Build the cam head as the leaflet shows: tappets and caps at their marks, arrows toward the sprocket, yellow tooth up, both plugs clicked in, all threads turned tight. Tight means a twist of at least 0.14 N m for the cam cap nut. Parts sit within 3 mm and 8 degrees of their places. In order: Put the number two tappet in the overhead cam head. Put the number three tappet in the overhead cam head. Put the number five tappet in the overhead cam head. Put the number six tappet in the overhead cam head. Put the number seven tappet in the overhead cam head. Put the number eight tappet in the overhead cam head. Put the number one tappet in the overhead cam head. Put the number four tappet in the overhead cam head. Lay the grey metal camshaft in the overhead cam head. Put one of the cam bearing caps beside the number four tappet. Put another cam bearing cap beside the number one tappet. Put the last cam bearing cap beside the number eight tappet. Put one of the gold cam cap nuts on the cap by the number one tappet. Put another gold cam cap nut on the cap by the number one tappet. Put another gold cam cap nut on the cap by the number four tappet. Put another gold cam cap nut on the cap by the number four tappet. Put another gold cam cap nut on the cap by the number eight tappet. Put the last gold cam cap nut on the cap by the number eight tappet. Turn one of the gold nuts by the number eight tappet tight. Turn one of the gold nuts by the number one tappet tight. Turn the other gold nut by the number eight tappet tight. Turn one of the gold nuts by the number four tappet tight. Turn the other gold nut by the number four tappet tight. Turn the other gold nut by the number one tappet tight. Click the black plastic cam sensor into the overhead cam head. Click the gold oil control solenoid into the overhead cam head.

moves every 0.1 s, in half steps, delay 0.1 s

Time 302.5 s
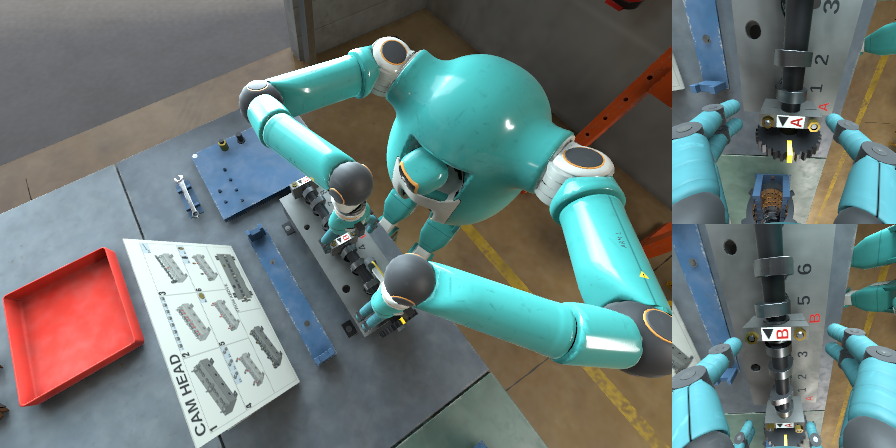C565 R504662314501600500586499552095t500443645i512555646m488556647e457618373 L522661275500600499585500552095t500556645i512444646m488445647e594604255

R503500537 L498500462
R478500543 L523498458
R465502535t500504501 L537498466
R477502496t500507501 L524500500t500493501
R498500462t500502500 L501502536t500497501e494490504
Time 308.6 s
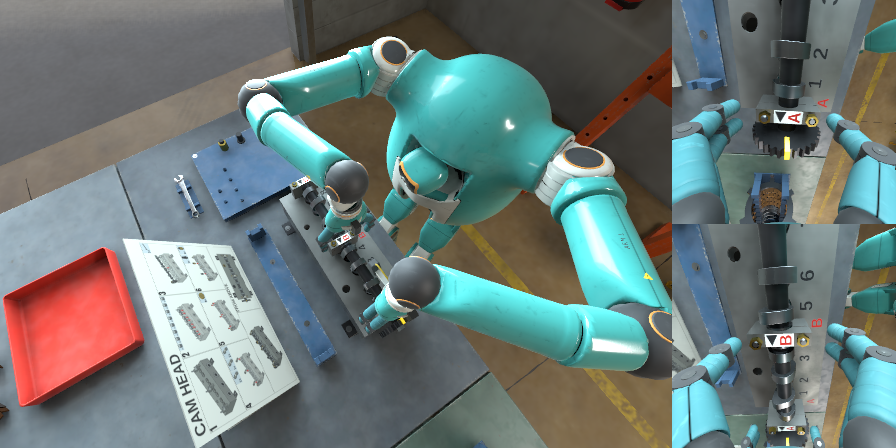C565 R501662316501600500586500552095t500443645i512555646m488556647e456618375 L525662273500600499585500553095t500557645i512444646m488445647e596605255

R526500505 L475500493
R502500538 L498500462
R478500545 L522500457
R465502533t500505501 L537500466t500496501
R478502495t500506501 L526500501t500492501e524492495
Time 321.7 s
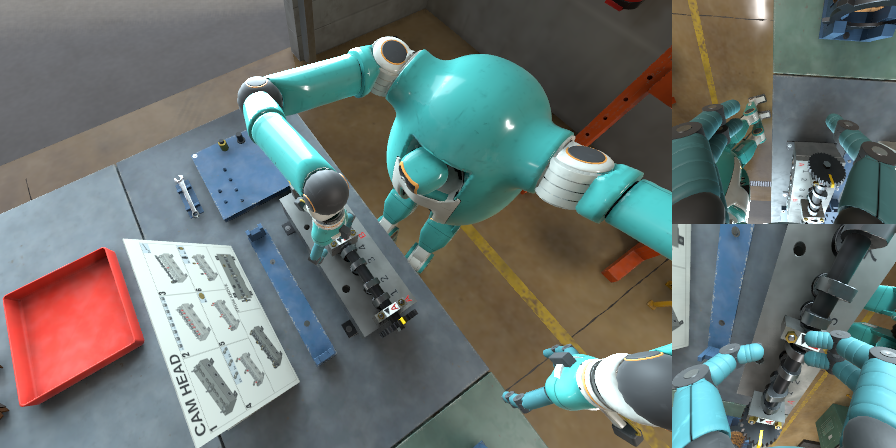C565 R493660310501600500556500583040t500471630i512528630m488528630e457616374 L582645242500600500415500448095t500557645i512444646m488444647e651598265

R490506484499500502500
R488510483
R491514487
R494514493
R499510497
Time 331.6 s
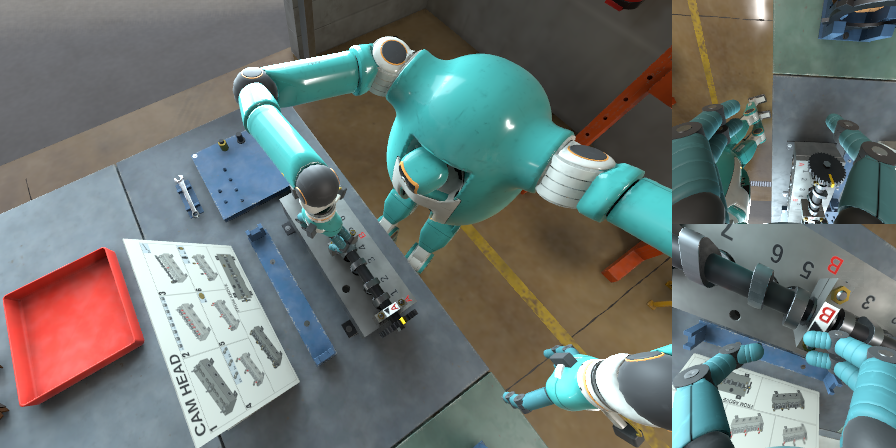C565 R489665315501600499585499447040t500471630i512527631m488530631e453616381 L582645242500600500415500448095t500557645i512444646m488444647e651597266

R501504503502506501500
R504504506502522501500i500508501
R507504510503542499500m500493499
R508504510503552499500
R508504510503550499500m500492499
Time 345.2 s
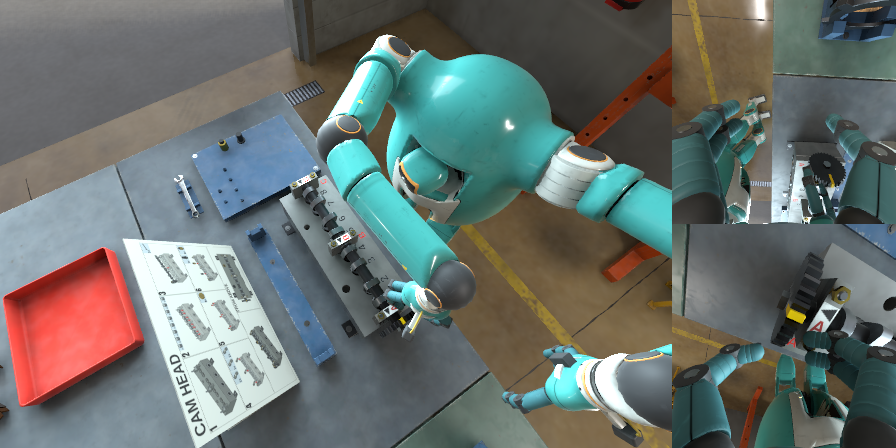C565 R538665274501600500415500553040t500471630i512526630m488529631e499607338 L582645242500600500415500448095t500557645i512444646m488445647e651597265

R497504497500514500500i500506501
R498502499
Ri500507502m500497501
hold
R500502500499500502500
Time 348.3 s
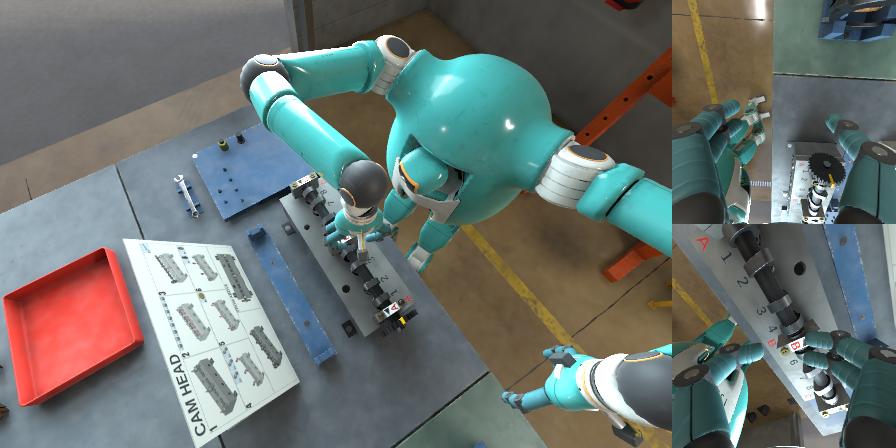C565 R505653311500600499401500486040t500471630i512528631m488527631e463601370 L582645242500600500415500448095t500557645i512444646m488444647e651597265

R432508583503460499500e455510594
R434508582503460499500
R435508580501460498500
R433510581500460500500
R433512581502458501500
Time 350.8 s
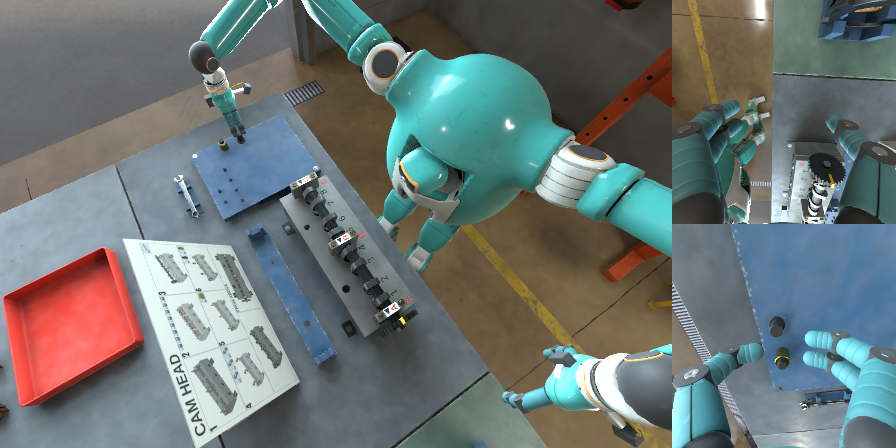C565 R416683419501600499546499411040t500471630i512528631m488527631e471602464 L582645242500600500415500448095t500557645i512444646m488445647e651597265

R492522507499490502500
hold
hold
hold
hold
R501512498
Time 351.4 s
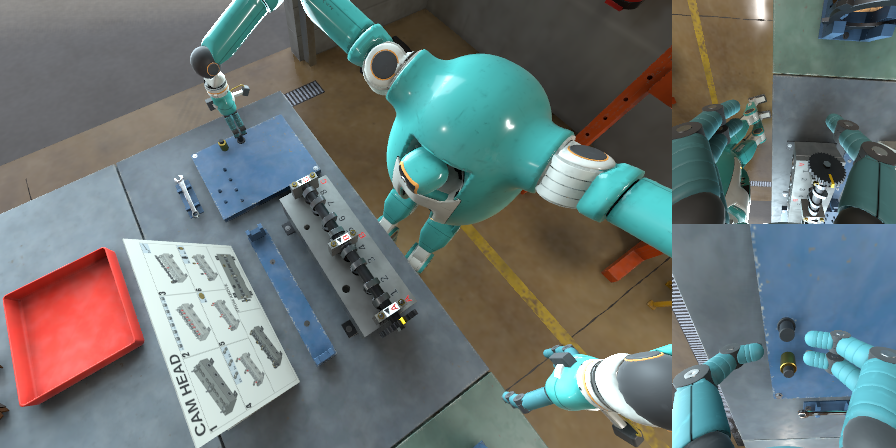C565 R414687421500600499552499415040t500471630i512528631m488527631e470603463 L582645242500600500415500448095t500557645i512444646m488445647e651597265

R501526498
R501532498
R500532500
R500532500
R502528501
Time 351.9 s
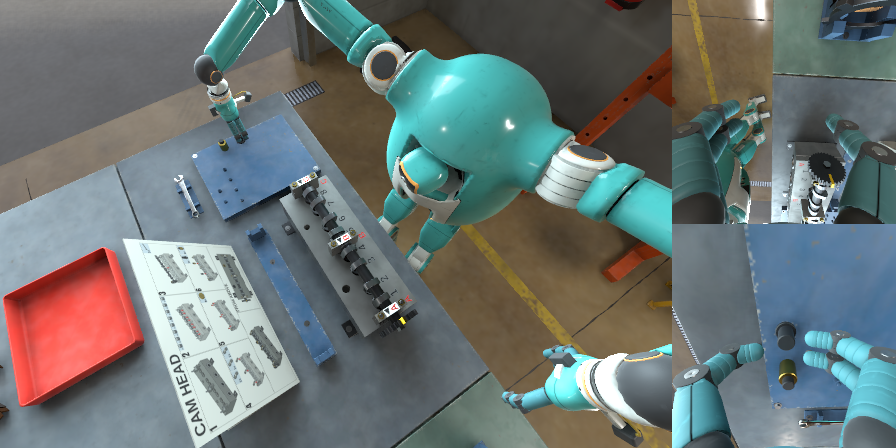C565 R414694420500600499552499415040t500471630i512528631m488527631e468605462 L582645242500600500415500448095t500557645i512444646m488445647e651597265

R502522501
R500514500
hold
R500502500
hold
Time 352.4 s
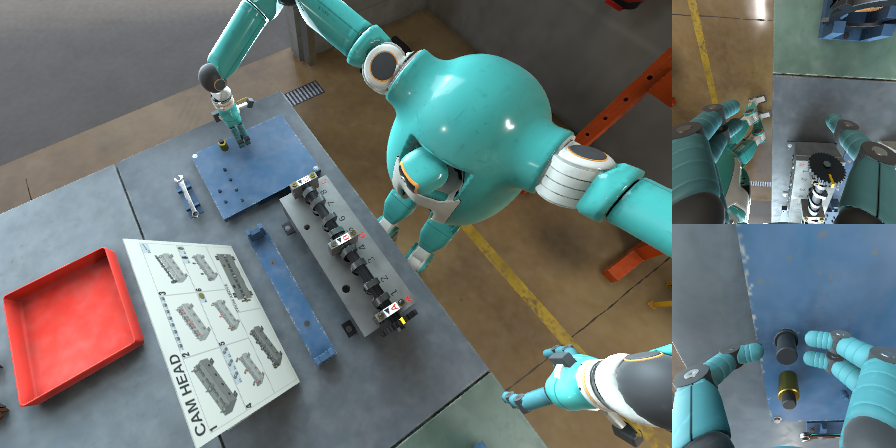C565 R414699420500600499552499415040t500471630i512528631m488527631e467606462 L582645242500600500415500448095t500557645i512444646m488444647e651597265

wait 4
R500498500
hold
hold
hold
Rt500505500i500495500m500495500
hold
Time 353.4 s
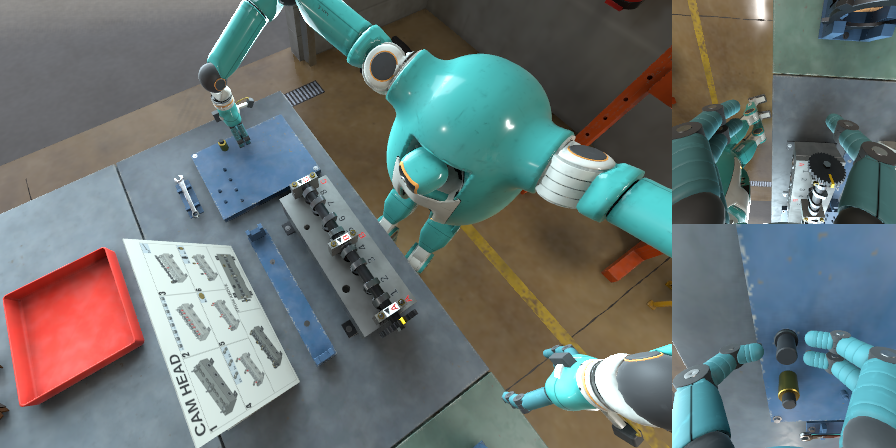C565 R415698420500600499552500415040t500471630i512528631m488527631e467606462 L582645242500600500415500448095t500557645i512444646m488445647e651597265

Ri500495500m500495500
Rt500503500i500495500m500494500
Ri500495500m500495500
Rt500503500i500495500m500494500
Rt500503500i500495500m500494500
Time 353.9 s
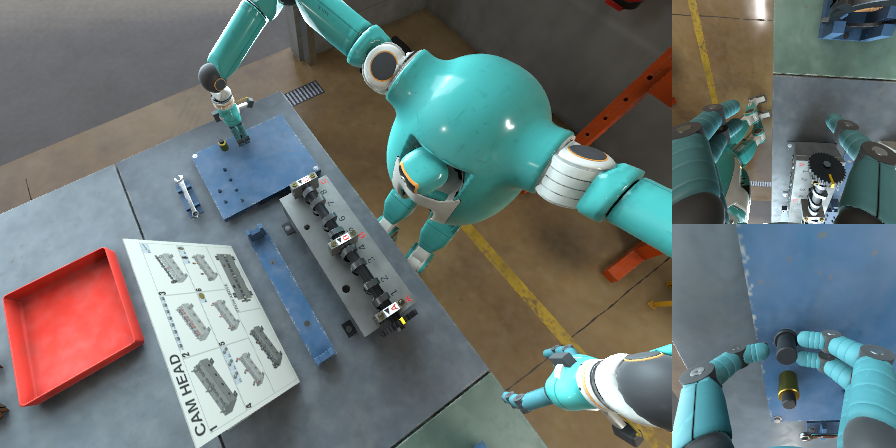C565 R415698420500600499552500415026t500477630i512520631m488519631e467606462 L582645242500600500415500448095t500557645i512444646m488444647e651597265

Rt500504500i500495500m500494500
Rt500504500i500495500m500494500
Rt500504499i500495500m500494499
Rt500504499i500495500m500500499
Rt500499499i500495500
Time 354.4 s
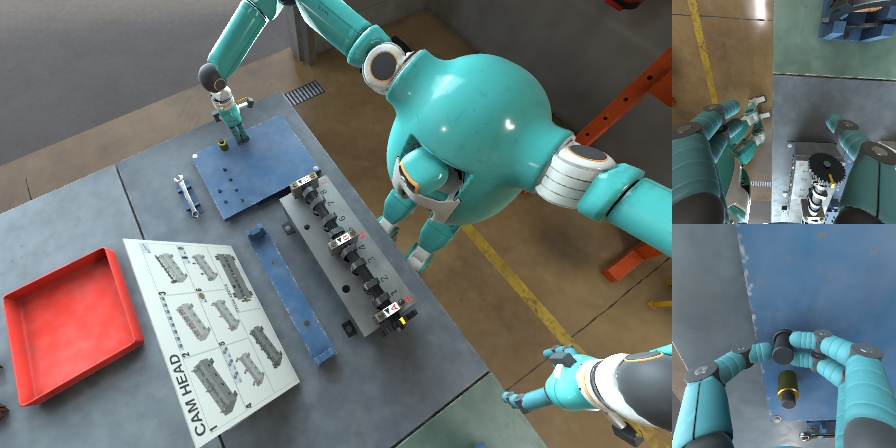C565 R415698420500600499552499415014t500482630i512513631m488512632e467606462 L582645242500600500415500448095t500557645i512444646m488444647e651597265

Rt500503498i500497498m500496498
Rt500508495i500493495m500491496
Rt500512493i500492494m500489495
Rt500513493i500490494m500488494
Rt500513493i500488493m500487493
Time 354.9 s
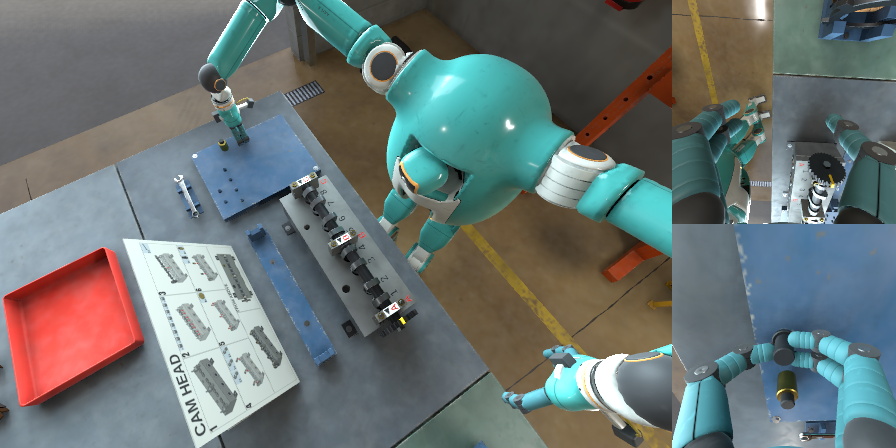C565 R415699420500600499552499415011t500484628i512512631m488512631e467606462 L582645242500600500415500448095t500557645i512444646m488444647e651597265

Rt500514492i500486492m500485492
Rt500515490i500485490m500484490
hold
Rt500515491
hold
R498494504
R498482504
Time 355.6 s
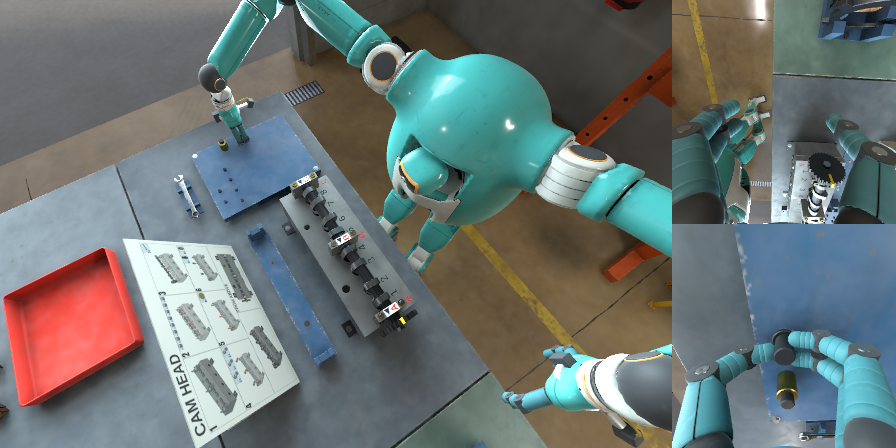C565 R415699420500600499552499415011t500484629i512512631m488513631e467606462 L582645242500600500415500448095t500557645i512444646m488445647e651597265

R499468502
R503458499
R511450485
R525444459t500512494i500487491m500486492
R538442440t500510495i500488492m500487493
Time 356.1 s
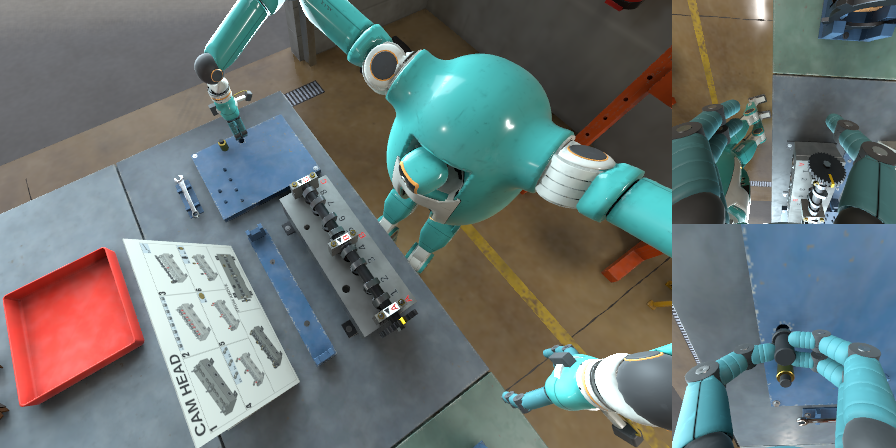C565 R416690419500600499552499415011t500485628i512512631m488513631e470603463 L582645242500600500415500448095t500557645i512444646m488445647e651597265

R546444431
R550450424501500498500
R551458420
R552462418t500511494i500487491m500486492
R553464416t500509496i500488492m500488493
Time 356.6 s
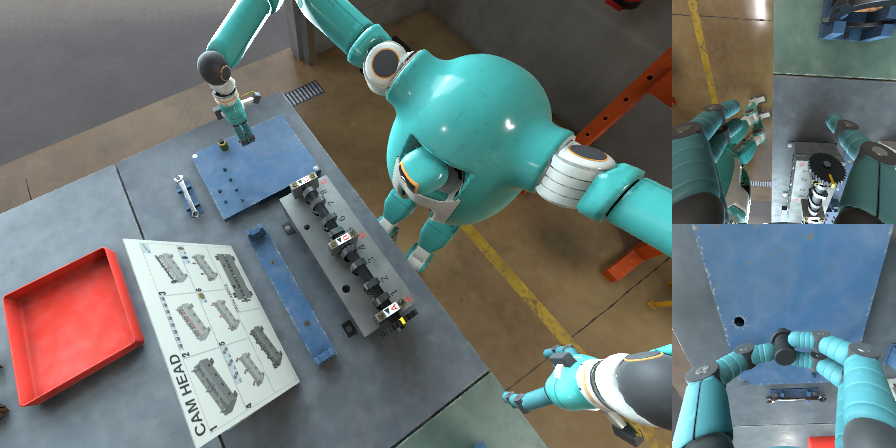C565 R428675400500600500552500415011t500484628i512512631m488512631e468603461 L582645242500600500415500448095t500557645i512444646m488445647e651597265

R554466415
R556468415
R556470415500500500500e460520443
R555474413e459518435
R555476413e460516427
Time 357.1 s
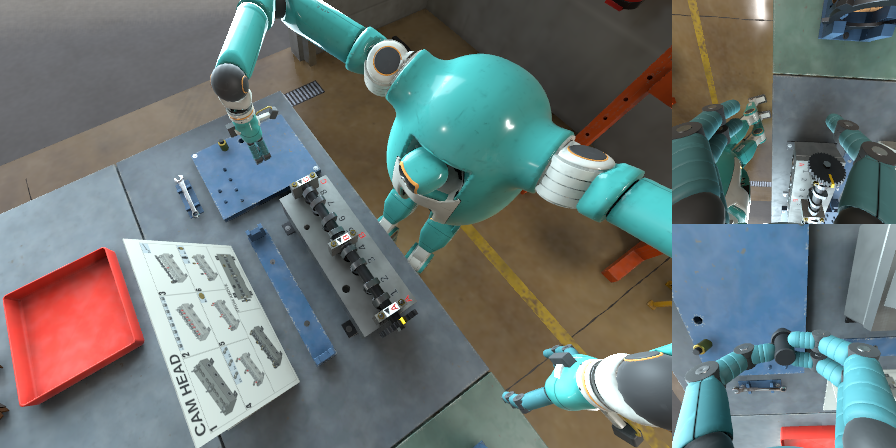C565 R444666377500600500552500414011t500484628i512512631m488512632e459608450 L582645242500600500415500448095t500557645i512444646m488445647e651597265

R556474415
R557478414
R555480413
R557482414
R557484414
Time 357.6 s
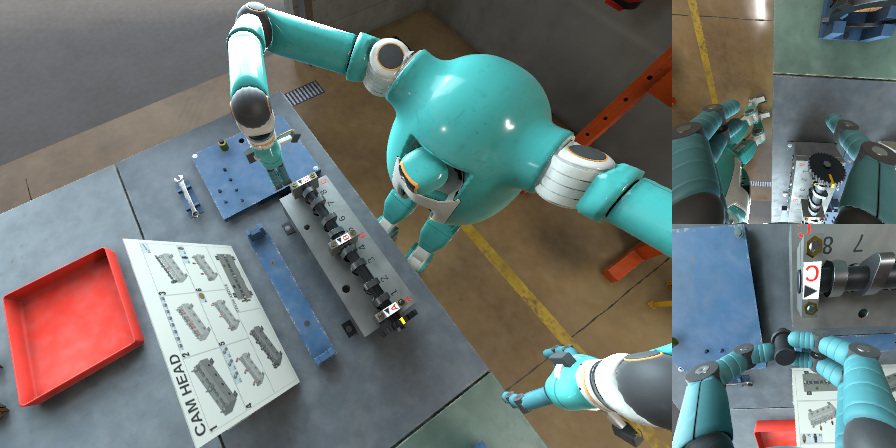C565 R459659353500600500552500415011t500484629i512512631m488512632e449612426 L582645242500600500415500448095t500557645i512444646m488444647e651597265

R557484414e499496396
R557486412e507492398
R557490412e513494398
R557494412
R557496414
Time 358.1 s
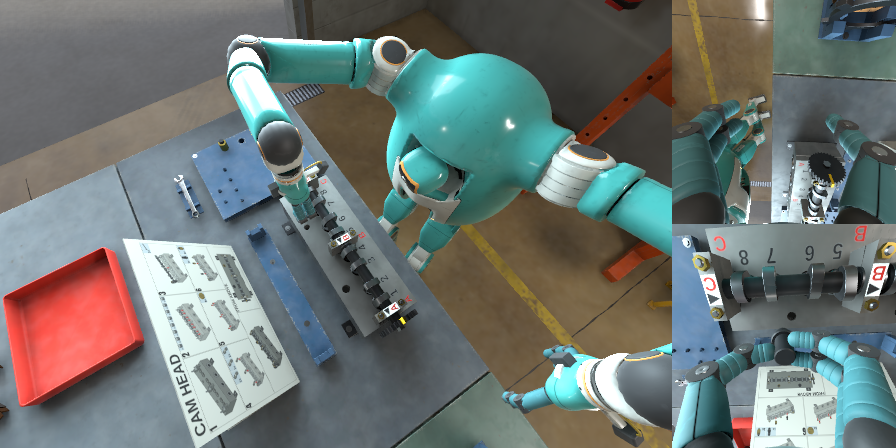C565 R475656329501600500552500415011t500484629i512512631m488512632e449612397 L582645242500600500415500448095t500557645i512444646m488444647e651597266

R557498412
R557504412499500502500i500487490m500487491
R557510412
R556520415t500512494i500486489m500485490
R551532422t500514493i500485488m500484489e547508429
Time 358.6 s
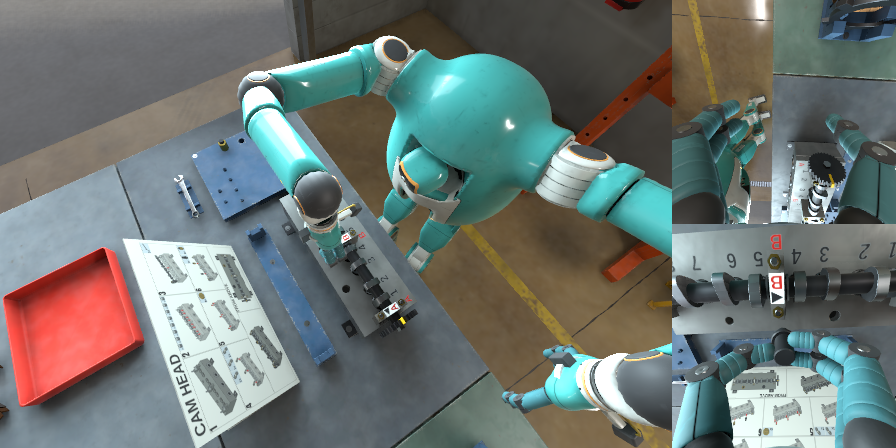C565 R491656304500600501552501414011t500484629i512512631m488512631e460612370 L582645242500600500415500448095t500557645i512444646m488444647e651597265

R542542436i500484488
R529548456
R518544475
R507532490t500513494i500485489m500485490
R502518496t500509497i500488491m500487492
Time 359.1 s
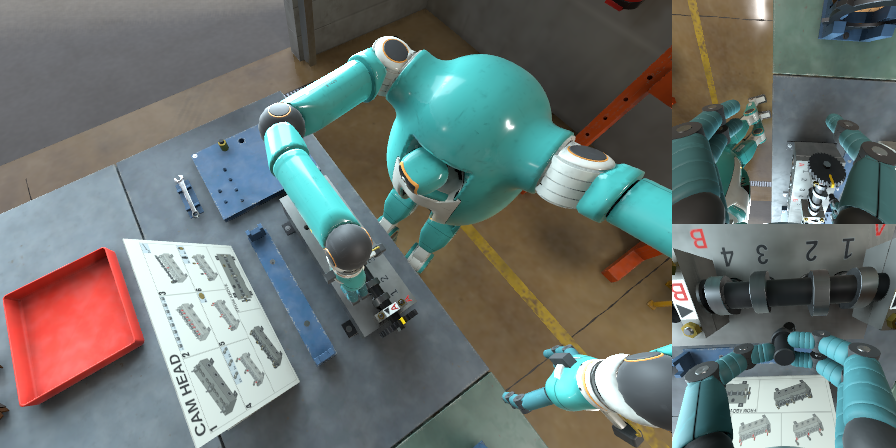C565 R502667289500600501552501414011t500484629i512512631m488512631e470617356 L582645242500600500415500448095t500557645i512444646m488445647e651597265

hold
hold
Rm500488492
hold
R500504500496500500500
R502510496488500501500
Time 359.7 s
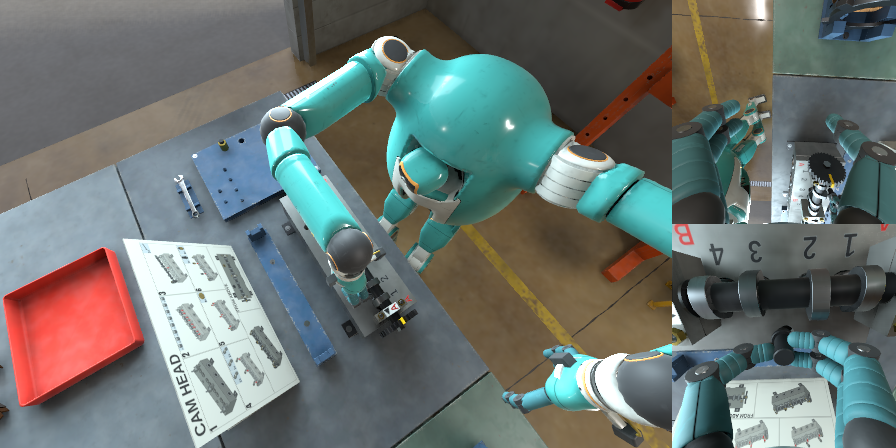C565 R502669289500600500552500414011t500484629i512512631m488512631e470618356 L582645242500600500415500448095t500557645i512444646m488445647e651597265

R502514496488500501500
R501516498
R500518500
R503516499
R500512500
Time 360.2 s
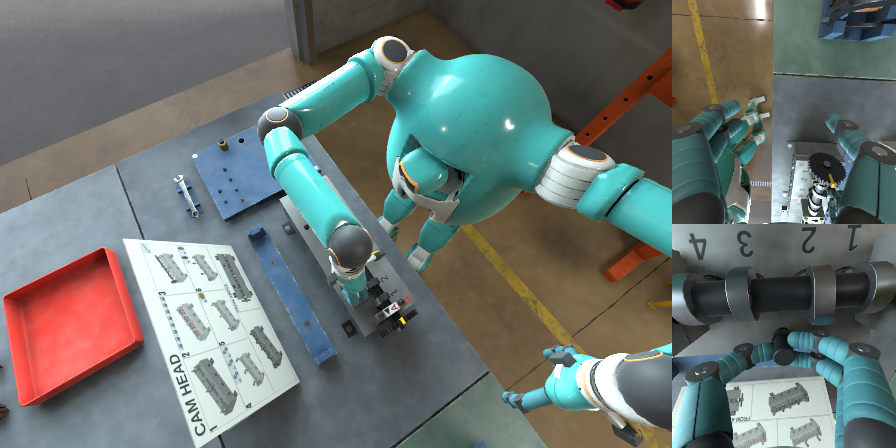C565 R502673288500600494552495415011t500484629i512512631m488512631e468621358 L582645242500600500415500448095t500557645i512444646m488445647e651597265

R500506500
hold
hold
R500506500
R500512500
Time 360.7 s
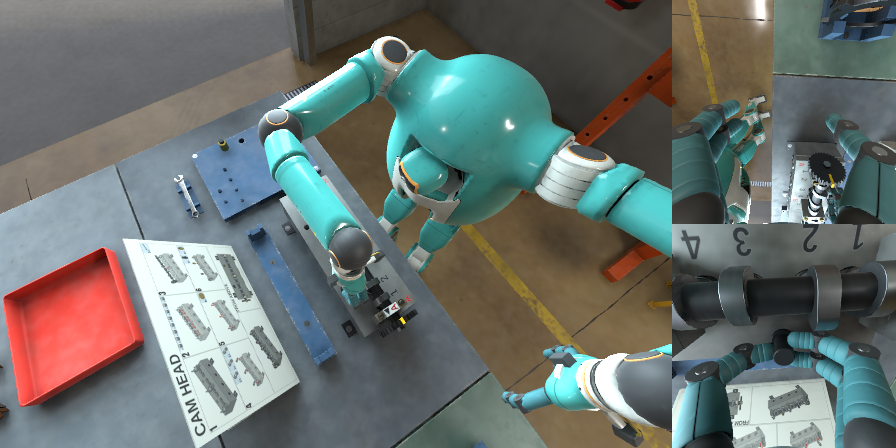C565 R502675288500600494552495415011t500484629i512512630m488512631e468622358 L582645242500600500415500448095t500557645i512444646m488444647e651597265

R500514500
R500514500t500510496i500487491m500487491
R500518500t500512495i500486490m500486490
R500522500t500514494i500485490m500485490
R499522502t500515494i500485490m500485490
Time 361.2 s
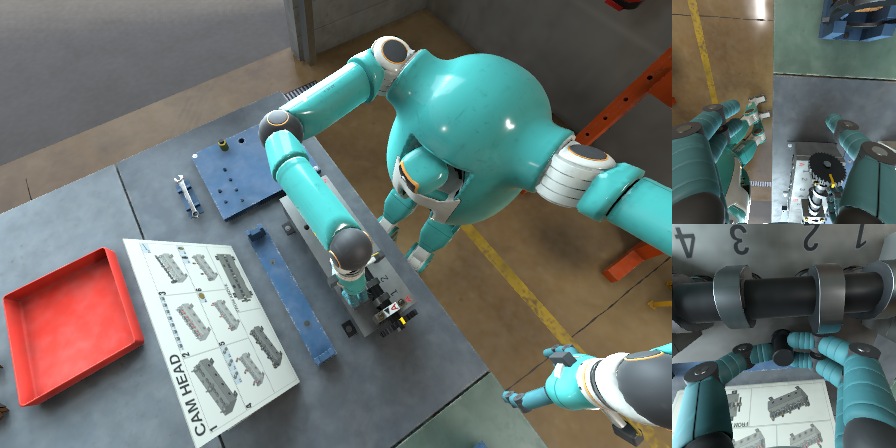C565 R502676288499600493552495415011t500483629i512511630m488511630e468623358 L582645242500600500415500448095t500557645i512444646m488445647e651597265

Rt500517490i500487493m500486492
R501512503
R501506503
R501498503
R501494503
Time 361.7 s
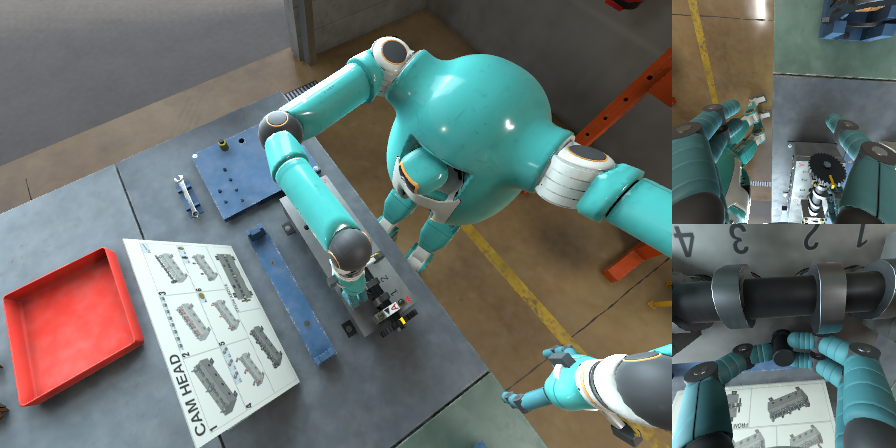C565 R502676288500600494552495415011t500483629i512512630m488511630e467623358 L582645242500600500415500448095t500557645i512444646m488445647e651597265

R502492501
R502492501
R502492501t500516489i500486491m500484490
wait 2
R502496501t500509495i500492496m500492495
R502498501t500500499i500499500m500499500
Rt500498500i500502500m500502500
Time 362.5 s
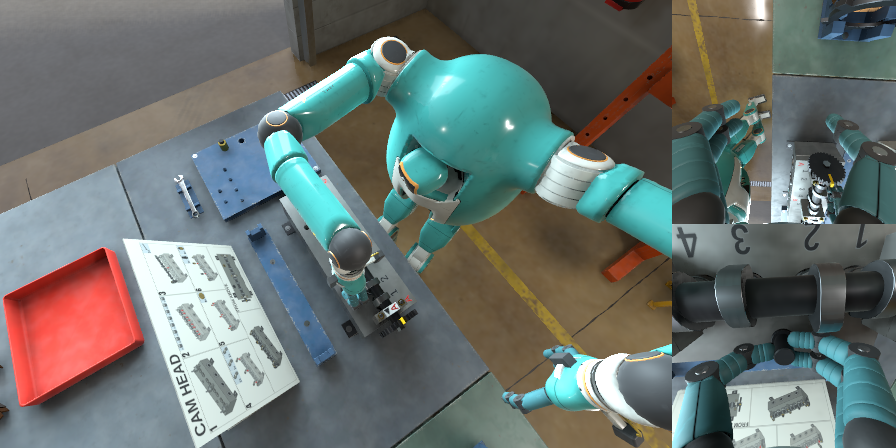C565 R502676288500600494552495415011t500484629i512512631m488512632e467623358 L582644242500600500415500448095t500557645i512444646m488445647e651597265

Rt500497500i500503500m500503500
Rt500497499i500505499m500504499
R500500500t500493500i500509500m500510499
R498486499t500487501i500513500m500514499
R497468501t500491501i500511500
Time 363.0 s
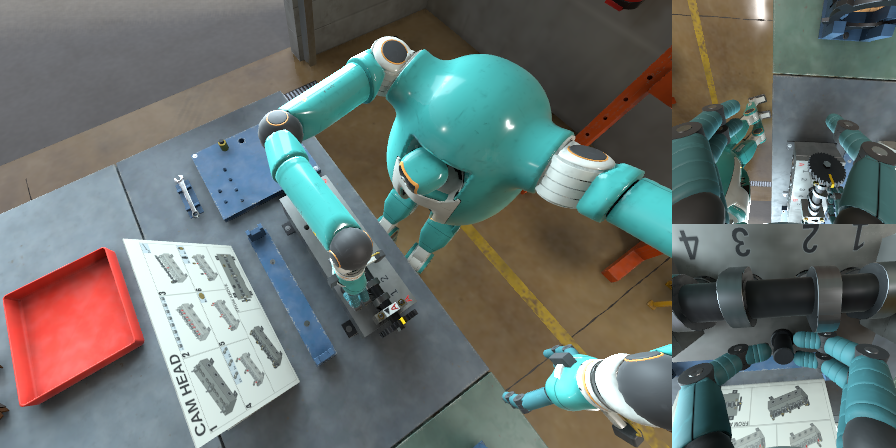C565 R502675288500600494552495415025t500477629i512519631m488519631e468622358 L582645242500600500415500448095t500557645i512444646m488444647e651597265

R497452503t500496501e501468503
R494446508m500502500e499464508
R477456527t500501500
R460474550t500501499
R444488571503500499500
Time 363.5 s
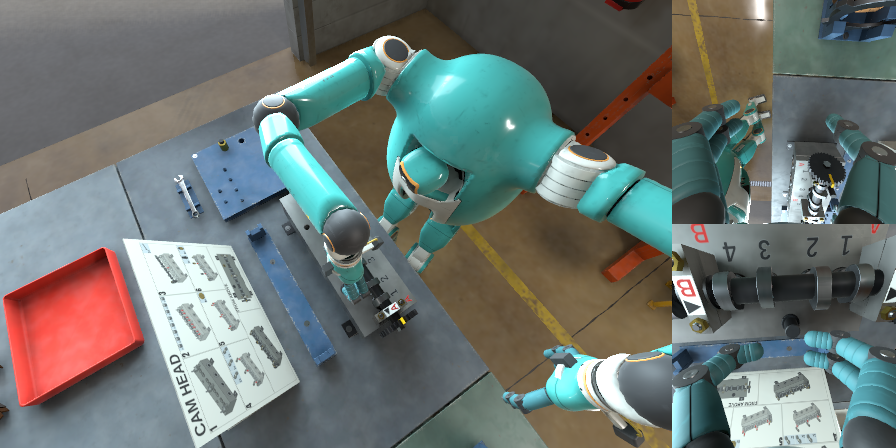C565 R499663292499600494552495415040t500471630i512528631m488528631e466615360 L582645242500600500415500448095t500557645i512444646m488445647e651597266

R434492582
R433500586
R434504584e457500595
R432506583503500499500e465498596
R431508585e472500597
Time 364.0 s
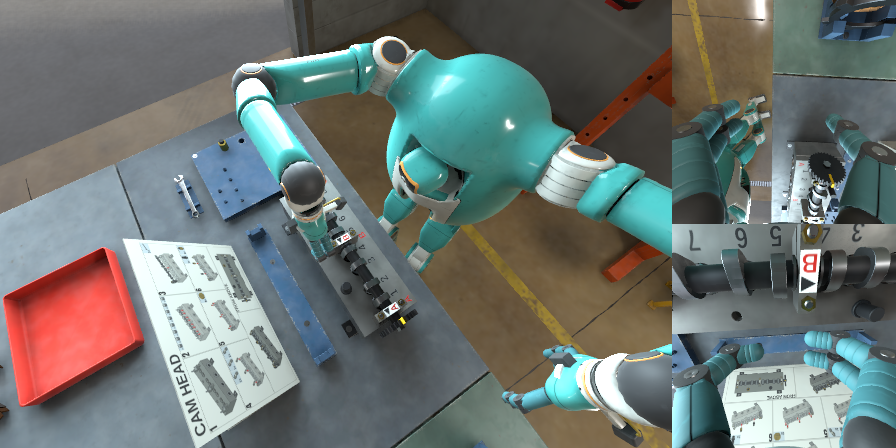C565 R481662314500600494552495415040t500471629i512528631m488528631e453616383 L582645242500600500415500448095t500557645i512444646m488445647e651597265

R433510586503500499500
R434512584
R434510584503500499500
R434512584
R432514583
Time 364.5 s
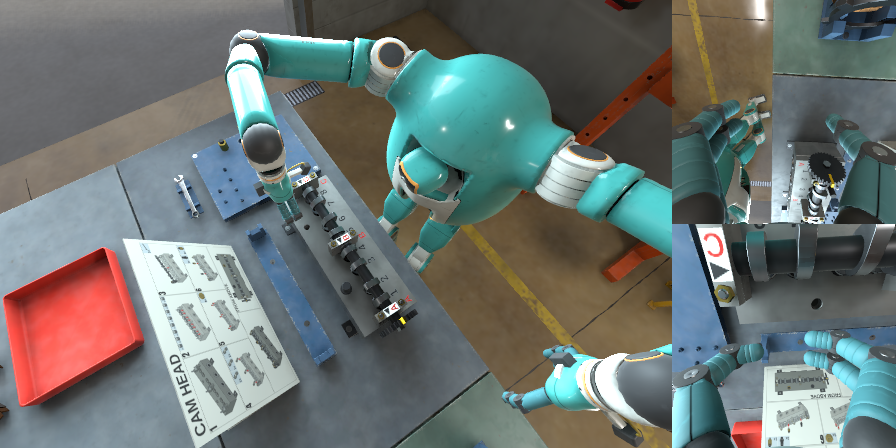C565 R462665338501600496552496415040t500471629i512528631m488528631e447616411 L582645242500600500415500448095t500557645i512444646m488445647e651597265

R434516584502500501500
R434516584
R434516584503500499500e523484581
R431516585e526480573
R432518583
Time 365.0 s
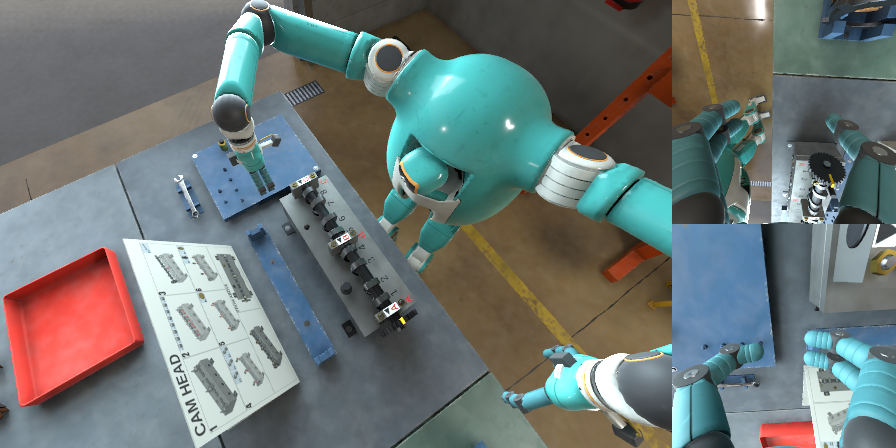C565 R443669361501600497552497415040t500471629i512528631m488528631e451614435 L582645242500600500415500448095t500557645i512444646m488444647e651597265

R434520582
R434518584502500501500
R434520584
R434522584
R434522584502500501500
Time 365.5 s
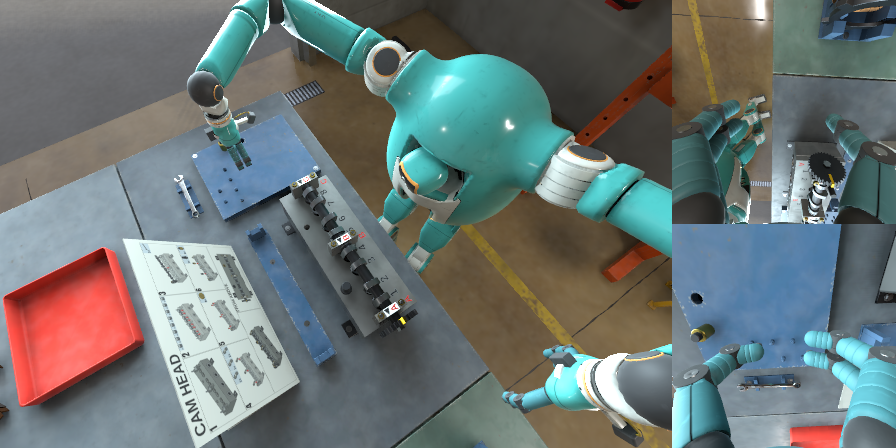C565 R424675384501600498552498415040t500471629i512528631m488528631e458610450 L582645242500600500415500448095t500557645i512444646m488445647e651597265

R434524582
R434526582
R435528580502500501500
R445528568
R459528552
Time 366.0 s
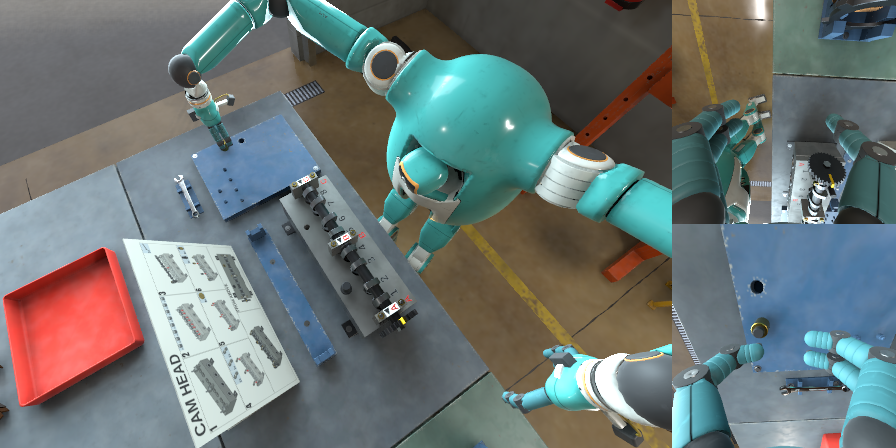C565 R406682407501600498552498415040t500471629i512528631m488528631e462610456 L582645242500600500415500448095t500557645i512444646m488444647e651597265

R475522531
R490514513
R497506503
hold
hold
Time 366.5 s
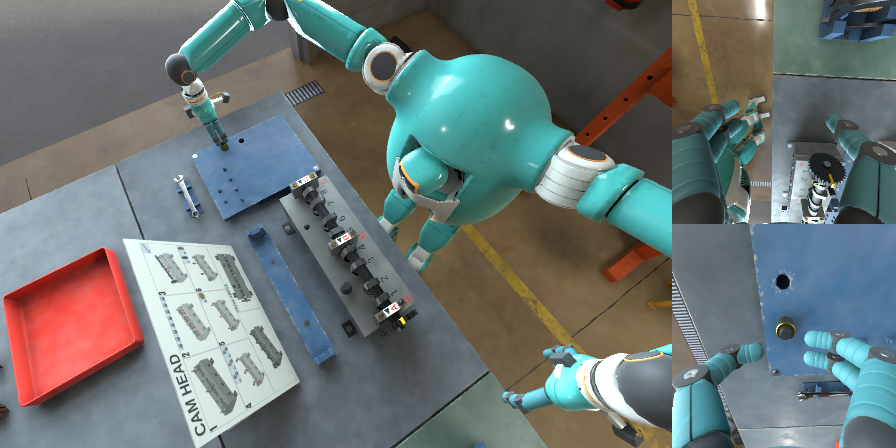C565 R401686413501600499552499415040t500471629i512528631m488528631e461611455 L582645242500600500415500448095t500557645i512444646m488444647e651597265

R502514501
R502530501
R503536499501500498500
R503534499
R502532501
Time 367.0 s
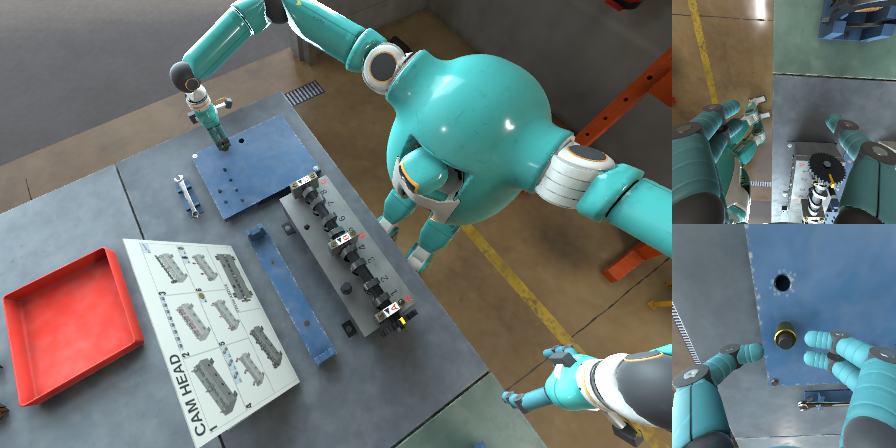C565 R402692412501600499552499415040t500471629i512528631m488528631e460613455 L582645242500600500415500448095t500557645i512444646m488444647e651597265

R500532500
R500526500
R500518500
hold
R500502500
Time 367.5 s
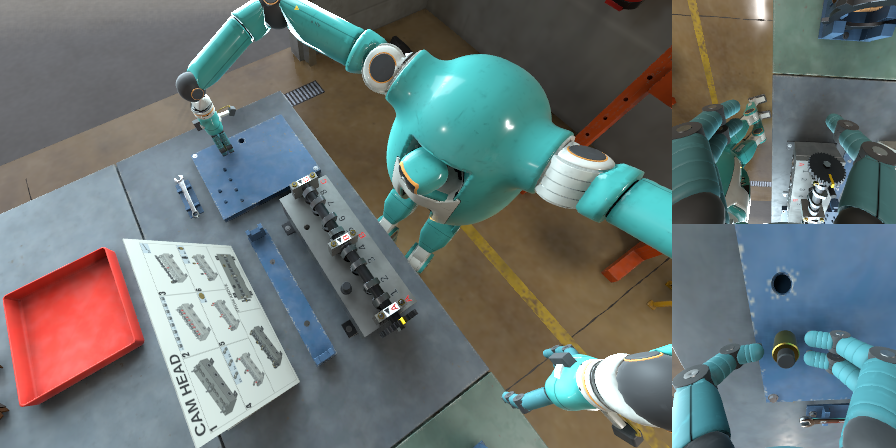C565 R402699412501600499552499415040t500471629i512528631m488528631e459616454 L582645242500600500415500448095t500557645i512444646m488444647e651597265

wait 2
Rt500505500i500495500m500495500
hold
Ri500495500m500495500
Rt500502500i500495500m500495500
Rt500502500i500495500m500495500
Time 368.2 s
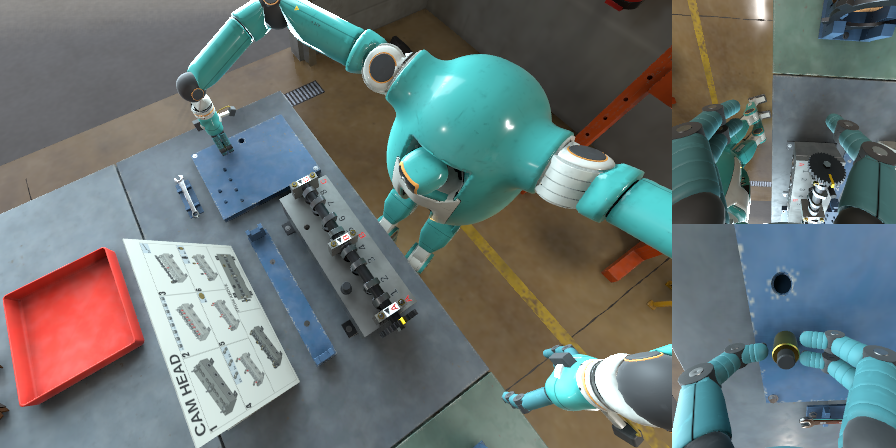C565 R402699412501600499552499415030t500476629i512523631m488523631e459616454 L582645242500600500415500448095t500557645i512444646m488445647e651597265

Rt500502500i500495500m500495500
Rt500503500i500495500m500495500
Rt500504500i500495500m500495500
Rt500504500i500495500m500500499
Rt500499500i500499500m500499500
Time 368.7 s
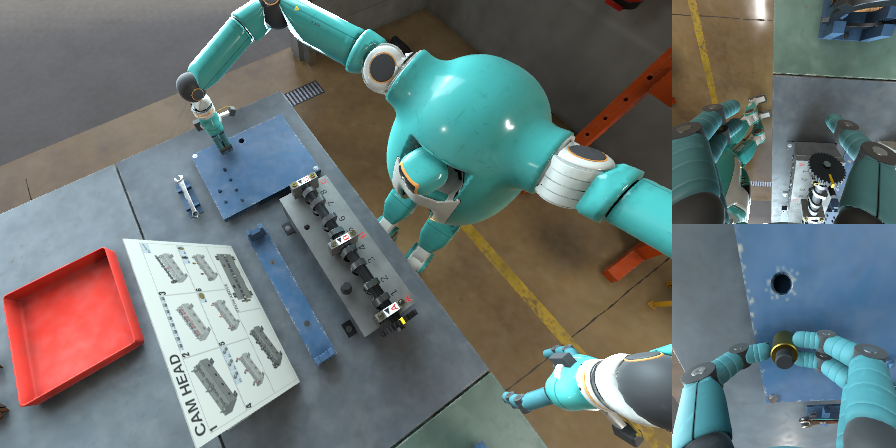C565 R402699412501600499552499415020t500479630i512516631m488517631e459616454 L582645242500600500415500448095t500557645i512444646m488445647e651597265

Rt500505496i500495497m500494497
Rt500511493i500491494m500489494
Rt500512493i500490494m500489494
Rt500512494i500489494m500488494
Rt500513493i500488493m500487493
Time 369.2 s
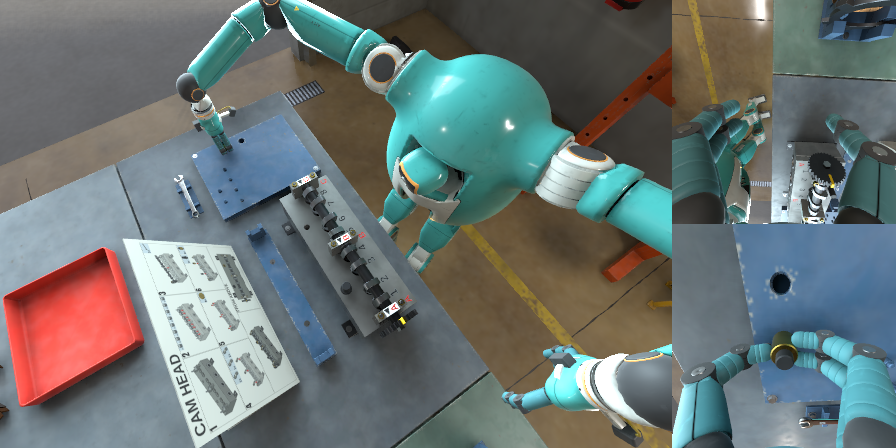C565 R402699412501600499552498415018t500481628i512515630m488516631e459616454 L582645242500600500415500448095t500557645i512444646m488444647e651597265

Rt500515492i500486492m500485492
R499492502t500515491
R499480502
R503470499
R507462494
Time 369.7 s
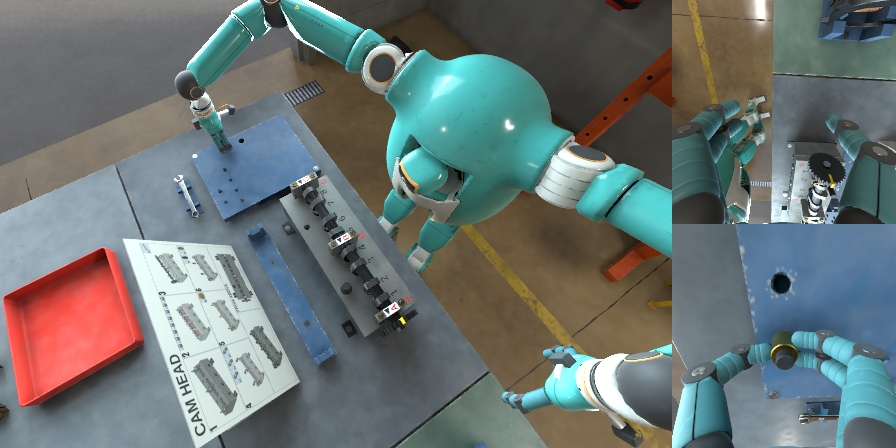C565 R402697412501600499552498415018t500481628i512516631m488516631e459615454 L582645242500600500415500448095t500557645i512444646m488444647e651597265

R520458476t500514492
R541456453t500510495i500489494m500488494
R556456435
R563460428t500512493i500487492m500486492
R567464425t500514492i500486491m500485491
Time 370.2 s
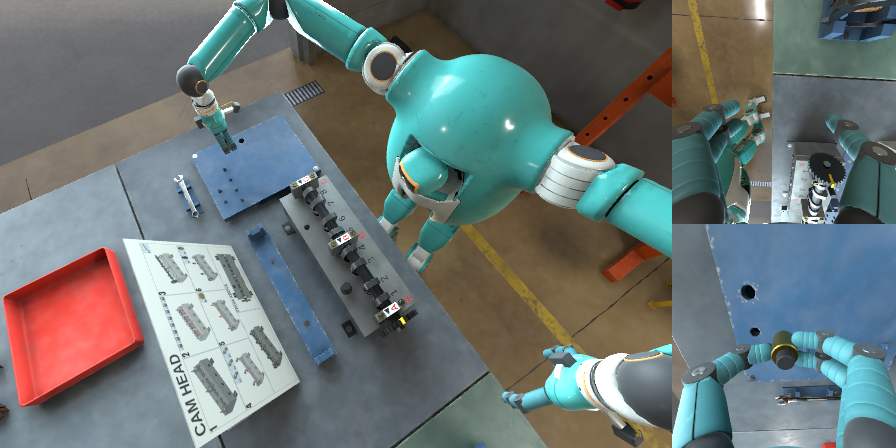C565 R412685401501600499552499415018t500481628i512516631m488516631e461611456 L582645242500600500415500448095t500557645i512444646m488445647e651597265

R568466423t500515492i500485491m500484491e493492486
R568470423
R568470423500500500500
R570476422
R568472421
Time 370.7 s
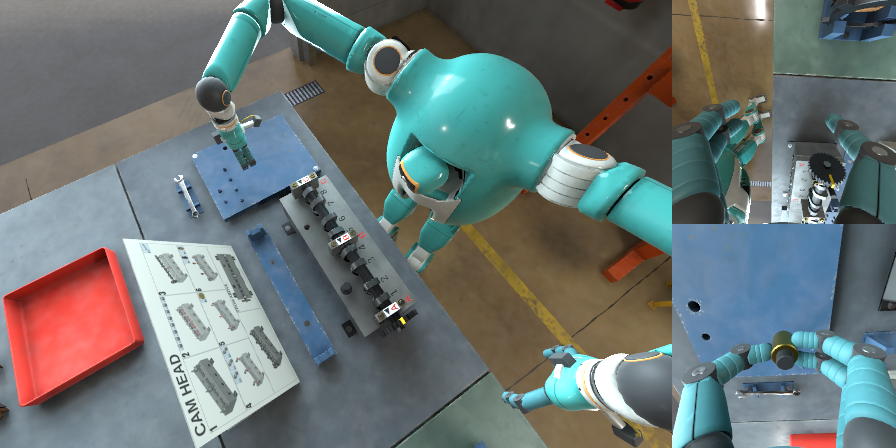C565 R431677380500600499552499415018t500481628i512516631m488516631e459610451 L582645242500600500415500448095t500557645i512444646m488445647e651596266

R568474423
R568476421
R569478419
R569480419
R570482422e479506416
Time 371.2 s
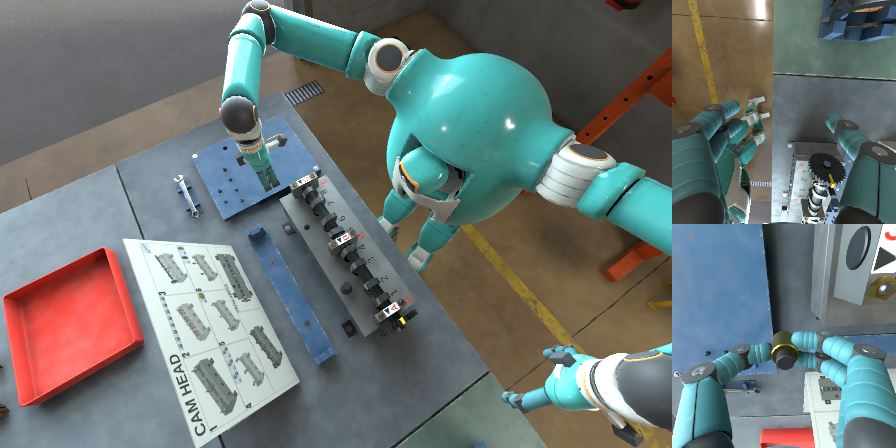C565 R450670358501600499552499415018t500481628i512516631m488516631e451614436 L582645242500600500415500448095t500557645i512444646m488444647e651596266

R570484422e483502411
R571488420500500500500e487506407
R571490420e495508404
R563498428e501508410
R550510442e504508427
